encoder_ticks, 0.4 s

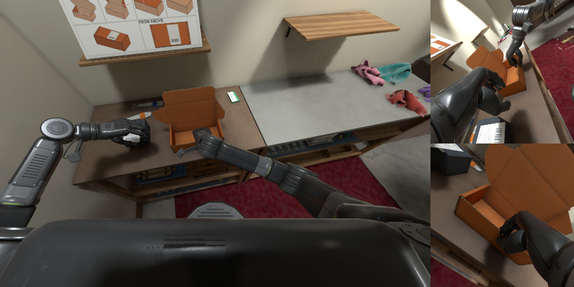R joints 35 11 -68 100 1 -74 53, 423 77 817, 13 5 -99, 93 34 14, 0, tips 16 40 123, 22 52 125, 4 51 124, -13 48 121, -27 50 110. L joints -3 54 7 104 105 -68 -63, 380 313 913, 16 -32 -93, -41 84 -36, 35, tips 15 -22 124, 21 -72 125, 4 -72 125, -13 -72 122, -27 -74 109. Torso joints 334. Base. Head 0 58. Camera 66 3 1410, 52 0 -86, 0 -100 0
2448,2169,1269,3185,2055,1211,2656,0,16,40,123,22,52,125,4,51,124,-13,48,121,-27,50,110,2009,2661,2124,3227,3242,1273,1328,35,15,-22,124,21,-72,125,4,-72,125,-13,-72,122,-27,-74,109,334,0,0,2048,2048,2709

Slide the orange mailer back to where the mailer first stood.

2459,2248,1298,3191,2115,1276,2619,0,18,68,108,19,31,114,5,43,120,-12,45,120,-27,50,110,2160,2627,2019,3135,3229,1237,1308,35,15,-22,124,21,-71,125,4,-72,125,-13,-72,122,-28,-75,109,334,0,0,2048,2048,2708
